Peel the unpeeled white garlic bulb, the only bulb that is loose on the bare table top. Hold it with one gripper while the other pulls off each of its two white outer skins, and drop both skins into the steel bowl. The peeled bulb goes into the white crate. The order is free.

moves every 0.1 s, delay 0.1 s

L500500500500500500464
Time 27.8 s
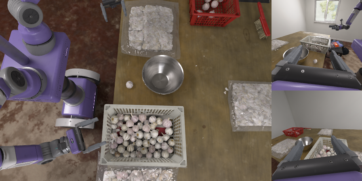C574 R470689256592507538539493408094e392614239 L479692399525512404404512476094e422625441

R501503503501500502500 L501507496502500501500
R504507507503499506500 L503517489504500502500
R507512513505499511500 L506529481506500503500
R509516517506498514500 L508540474509499504500
R509519520507498516500 L508545471510499505500
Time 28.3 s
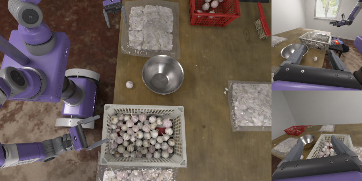C574 R472692260590515540540503409094e394613240 L481701393525519405403510477075e425627440

R509519521507498516500 L507546471511499505500
R508519521507498516500 L507546471511500505500
R508519521508498517500 L508546471511500505500
R509518520508498517500 L508546471511499505500
R509518520507498516500 L508545471511499505500
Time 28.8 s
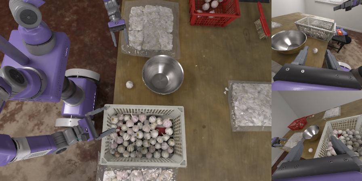C574 R476703271580536547539529412094e399613242 L485727376523540411403506478058e437636434

R507516518506498514500 L508544471511499505500
R505513514505498512500 L508545471511499505500
R503508509503499507500 L507543472510499505500
R501503504501500503500 L507541472509500504500
L507536473506500503500
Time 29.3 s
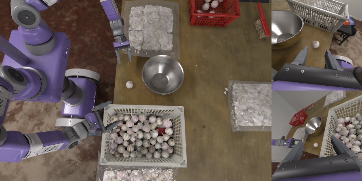C574 R480710279570547553534544417094e406615243 L490751360519558421403500477058e449648424

L506530476
L505527478501499500500
L505526477
L505522479
L504517484
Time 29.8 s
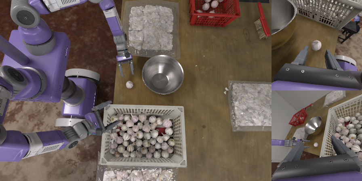C574 R479710279570547553533544417094e406615243 L493768347518562423403500477058e456663415

L503510490
L501504496
hold
hold
L501503496
L502508492500500500497
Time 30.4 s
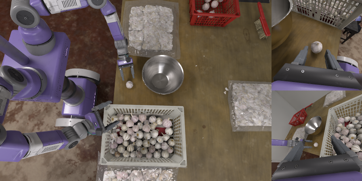C574 R479710279570547553533544417094e406615243 L494771343518562423403500477058e457669411

L502511488
L503512487500500499500
L503511486
L503510488
L503508491500500500500
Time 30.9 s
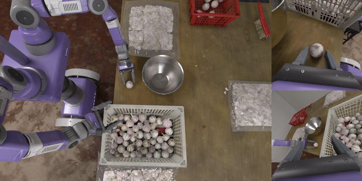C574 R479710279570547553533544417094e406615243 L495777337518562423403500477055e458675407

L502506493
hold
hold
hold
L500500500500500500497
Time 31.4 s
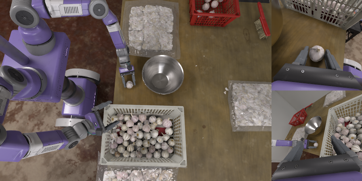C574 R479710279570547553533544417094e406615243 L496779334518561423403500477055e458678404

L500500500500500500496
hold
L500500500500500500497
hold
hold
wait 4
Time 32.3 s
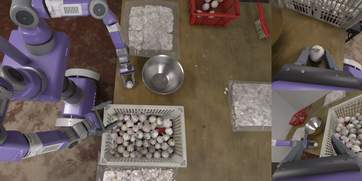C574 R479710279570547553533544417094e406615243 L496779334518561423403500477048e458678404

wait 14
L500500500500500500497
L500500500500500500496
hold
hold
hold
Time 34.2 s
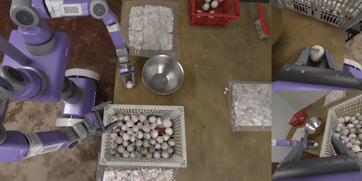C574 R479710279570547553533544417094e406615243 L496779334518561423403500477048e458678404

L500500500500500500509
hold
hold
hold
hold
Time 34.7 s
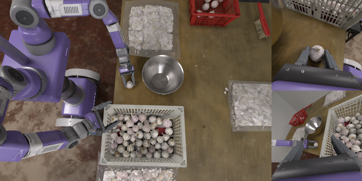C574 R479710279570547553533544417094e406615243 L496779334518562423403500477048e458678404

hold
hold
hold
hold
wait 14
R507503505503501503464 L500496500
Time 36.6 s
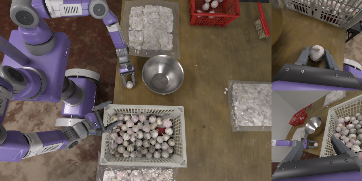C574 R479710279570547553533544417094e406615243 L496779334518562423403500477048e458678404

R514506512506501506500 L500490500
R520508518509502509500 L502479500499499501500
R524510521511503512500 L503469500498497502500
R525510523512503513500 L504460500497496503500
R525510523512504513500 L504456500496495503500
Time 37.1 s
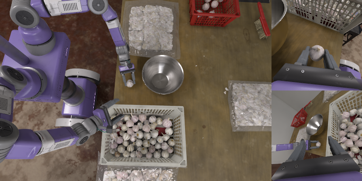C574 R488713286566549557524558422068e413619244 L497771334519561423403499475048e458671407

R526511523512504513500 L505454500496495503500
R526511524512503513500 L505454500497495503500
R526510523512503513500 L505454500496495504500e494462501
R526510523512504513500 L506456500496495504500
R526510523512504513500 L509462500496495503500
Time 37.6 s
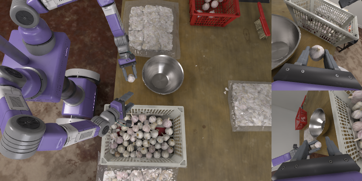C574 R502719299557550565503578438058e427628248 L499746334523557421406491466048e455651411

R526510523512504513500 L513469500496494503500
R526510523512504513500 L518478501496493504500
R525510523512504513500 L523487502495493505500
R524511523512504513500 L529498503494492505500
R524512524512504512500 L533507503494490505500
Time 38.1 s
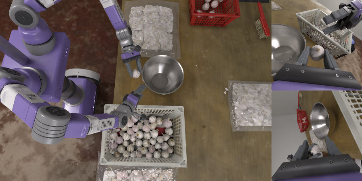C574 R516725312549548573478588457058e441639258 L508731335529553420412481456048e453641410

R523514524509503509500 L537515503494489506500
R520515524505502506500 L540520504493490506500
R518516524 L541522504493490506500
R517517523 L539522505494490506500
R514516519500500500500 L533518504495491504500
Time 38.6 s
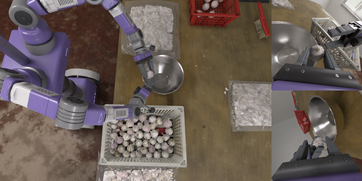C574 R528732325545544577464588471058e450652269 L528739337538547420425465444048e459657403

R509512515 L525513502496493503500
R504506508 L514507502
L504502501
L500500500500499500500
hold
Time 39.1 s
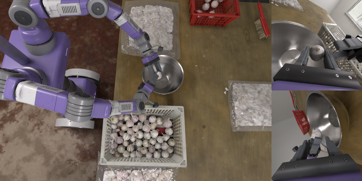C574 R532738332545544578464588471058e453659275 L539745338543544421432458440048e460668398

hold
hold
hold
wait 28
R503502503
R505504507500501500496
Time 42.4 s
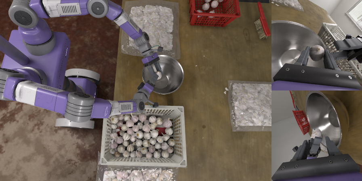C574 R532738332545544577464588471058e453659275 L539745338543544421433458439048e460668398

R506506511
R507506512
R507507512
R507506510
R506506509
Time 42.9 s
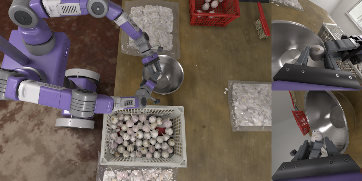C574 R536741338546544577463588471054e455664280 L539745338543544421433458439048e460668398

R505505509
R504504508
R503503505
R502502502
hold
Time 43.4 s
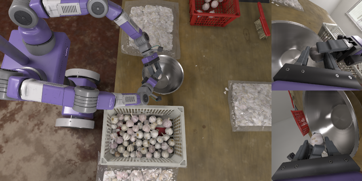C574 R538743342546544577463588471054e456668284 L539745338543544421433458439048e460668398

hold
R500500500500501500495
hold
R500500500500500500500
hold
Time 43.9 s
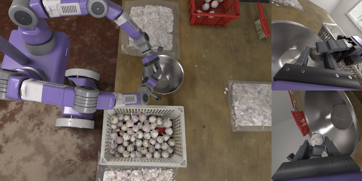C574 R538743342546544577463588471053e456668284 L539745338543544421433458439048e460668398

R500500500500500500495 L500500500500500500509
hold
hold
hold
R500500500500500500495
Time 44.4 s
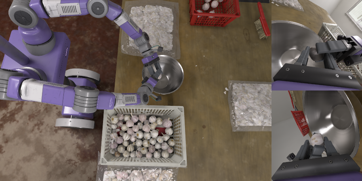C574 R538743342546544577463588471049e456668284 L539745338543544421433458439048e460668398

hold
hold
hold
hold
hold
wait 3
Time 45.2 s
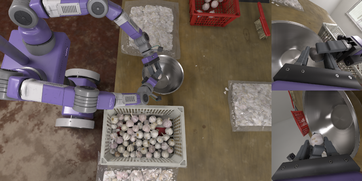C574 R538743342546544577463588471048e456668284 L539745338543544421433458439048e460668398

hold
hold
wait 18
L499499502
L498499503
L497500504
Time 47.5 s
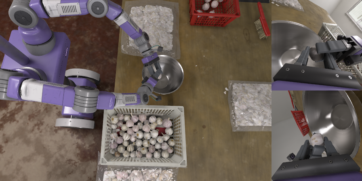C574 R538743342546544577463588471048e456668284 L539745338543544422433458439048e460668398

L496500504
L496500504
L496500504
L496500504
L496501504
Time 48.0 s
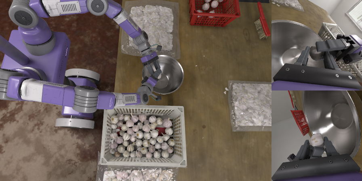C574 R538743343546544577463588471048e456668284 L537745340544544422433458439048e460667400

L496500504
L496500505
L497500504500500500497
L497500503500501500496
L495500505
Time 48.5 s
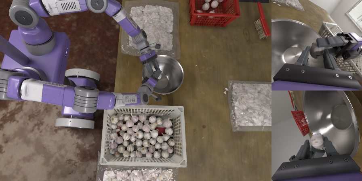C574 R538743342546544577463588471048e456668284 L536745342543544421433458439047e459666402

L493500508
L491499512
R500500500499499499500 L491497517500500500497
R500500500495495492500 L495494519
R500500500490490483500 L501492519500500500516
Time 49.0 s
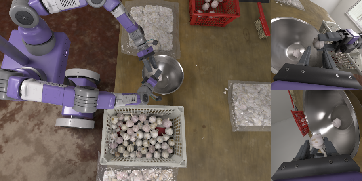C574 R538743342546545577465589469048e456668284 L532744348543544421432458439040e458663408

R500500499484485473500 L502495511
R500500500479480465500 L501498504
R500500500477478462500
R500500500477477461500
R500500500477477461500
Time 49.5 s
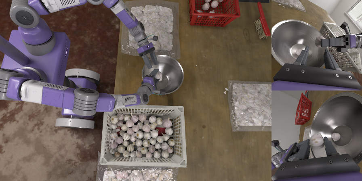C574 R538743342546544577531573439048e455669282 L532742353543544421432458439056e457661410

R500500500476478461500 L500500499501499500500
R500500500476478461500 L501498498503497501500
R500499500477477462500 L501495496505495503500
R499500500477477462500 L501492494508492504500
R500500500478478462500 L500490492511489505500
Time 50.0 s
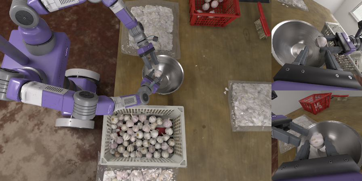C574 R538743342546545577586499449048e454672279 L533740351546550427437460433056e457657409

R500500500482482469500 L499489492512488506500
R500499499487488478500 L499489492511488506500e497473488
R500500500493493488500 L499490492511488506500
L498491493511489506500
R500500500 L498492494510491505500
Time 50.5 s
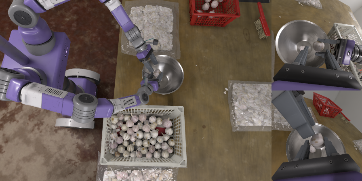C574 R538743342546544577585452477048e453674276 L532735347554568450458470414056e455642404

L500493496507493504500
L500496498504496502500
hold
hold
hold
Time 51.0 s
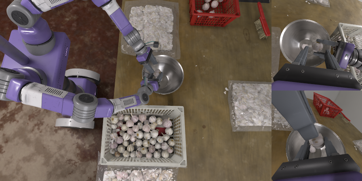C574 R538743342546544577585452477048e453674277 L532732346554575462467477408056e454633391

L501505496502497501500
L504508494505495500497
L507509491506495499500
L509509492506495499500
L509510495504496499500
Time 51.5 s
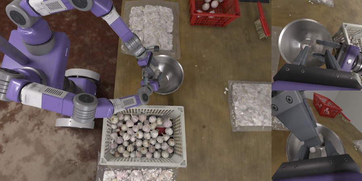C574 R538743342546544577585452477048e453674277 L534736343556577470473483405056e454633379

L508509497
L506508498500500500500
L504506498
hold
hold
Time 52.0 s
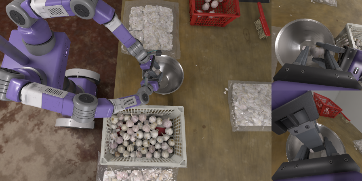C574 R538743342546544577585452477048e453674276 L537740341557578473475485404053e456639373

L500500500500500500497
L500500500500500500496
hold
hold
L500500500500500500497
hold
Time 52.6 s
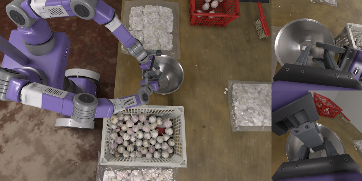C574 R538743342546544577585452477048e453674277 L537740341557578473475485404049e456639373

L500500500500500500497
hold
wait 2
L499499501
L499498501
L499498501
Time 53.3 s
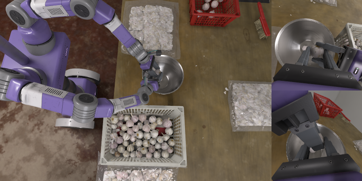C574 R538743342546544577585452477048e453674277 L537740341557578473475485404045e456639373

L498498501
L498497501
hold
L498498500
L498497501
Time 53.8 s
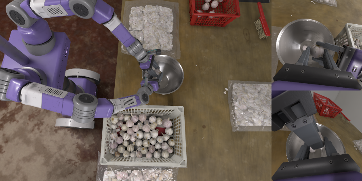C574 R538743342546544577585452477048e453674276 L536739342557578473475485404045e455637373

L497495502
L494492503
L492490504
L497491508
L503495511
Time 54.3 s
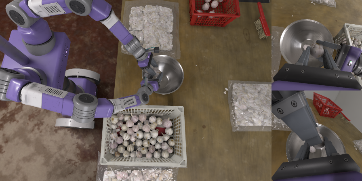C574 R538743342546544577585452477048e453674277 L534735343557577473475485404044e453633373

L509501515
L514505517
L516506518
L516505518
L516505518
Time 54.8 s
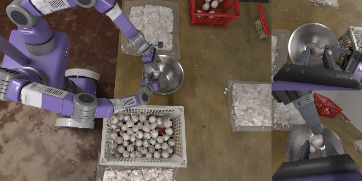C574 R538743342546544577585452477048e453674276 L540736352557578473475485404044e456637385

L515505516500500500513
L509503510
L503500504
hold
hold
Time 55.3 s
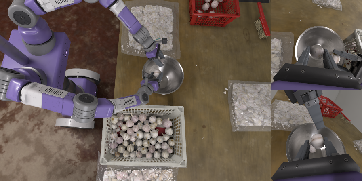C574 R538743342546544577585452477048e453674277 L545737358557578473475486404053e458645398

hold
hold
hold
hold
hold
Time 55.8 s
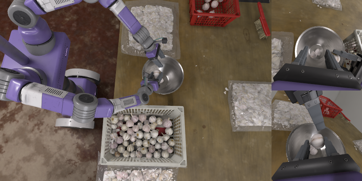C574 R538743342546544577585452477048e453674277 L545737358557578473475485404057e458645398

hold
hold
R498496491500504502500 L494493503500500500508
R496492480501508503500 L488486506
R493488469502512505500 L482479513
R491486464502515506500 L476478519
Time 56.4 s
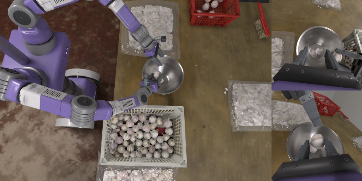C574 R537742338549545574584454472048e452671272 L542734359557578473475485404057e456640398

R490486461502515507500 L473481528
R489488461502515507500 L471486533
R490491462503516507500 L471488535
R491493464503516507500 L471488535
R493496466502516507500 L472488536e477482528
